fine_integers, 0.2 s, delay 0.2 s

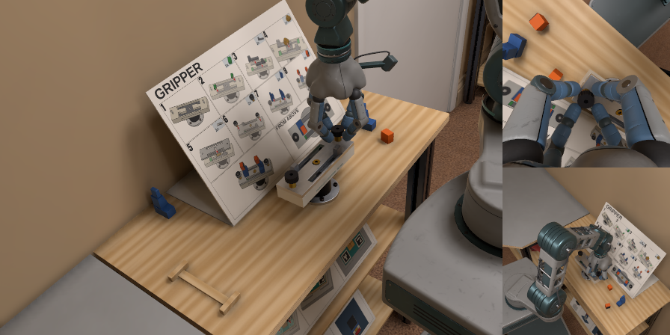R 427 -48 106, 0 0 -100, 3 100 0, 31, tips 0 -25 157, 24 0 157, 0 25 157, -25 0 157. Base. Camera -123 581 722, 62 -46 -64, -68 -72 -14
42725,-4760,10634,-504,-31381,-48,3097,0,-2488,15741,2439,0,15705,0,2508,15737,-2455,0,15730,0,0,0

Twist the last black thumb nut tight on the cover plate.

42756,-4743,10619,13308,-28493,-22,3057,0,-2494,15739,2450,0,15701,0,2519,15733,-2431,0,15721,2,0,2
